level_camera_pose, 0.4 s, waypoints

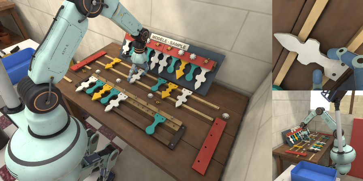R 2 638 780, -5 100 -6, 59 8 80, 85, tips 0 -95 140, 25 14 147, -25 14 147. Base. Camera 676, -1 71 70, 100 2 0
R500660445495600494559508580085t500500500i500500500m500500500 B500500500

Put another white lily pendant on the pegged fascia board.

R501662445495600494559508580085i501500500m499500500
